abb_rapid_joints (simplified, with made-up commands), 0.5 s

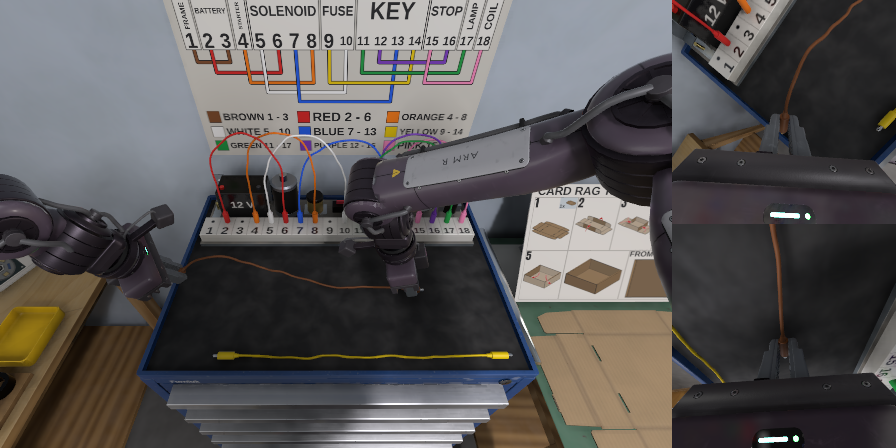R joints 108 8 -132 87 -71 14 -103, 506 -145 26, 1 -33 -94, 100 -5 3, 11. L joints 113 78 -120 119 -55 -8 -111, 491 293 90, 41 -17 -89, -80 -54 -26, 11. Torso joints 832. Base. Head 0 46. Camera 138 3 584, 70 0 -72, 0 -100 0
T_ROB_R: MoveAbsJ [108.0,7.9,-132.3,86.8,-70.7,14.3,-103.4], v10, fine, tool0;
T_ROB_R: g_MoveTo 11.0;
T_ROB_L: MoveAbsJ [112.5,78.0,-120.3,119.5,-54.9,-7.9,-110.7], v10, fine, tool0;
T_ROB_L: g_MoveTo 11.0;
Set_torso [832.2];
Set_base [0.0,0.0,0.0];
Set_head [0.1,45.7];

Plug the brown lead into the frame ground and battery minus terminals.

T_ROB_R: MoveAbsJ [112.4,20.1,-127.8,97.5,-65.9,8.7,-95.2], v100, fine, tool0;
T_ROB_R: g_MoveTo 0.0;
T_ROB_L: MoveAbsJ [112.5,77.3,-120.0,118.7,-54.9,-7.5,-110.5], v10, fine, tool0;
T_ROB_L: g_MoveTo 0.0;
Set_base [-0.1,-0.1,0.0];
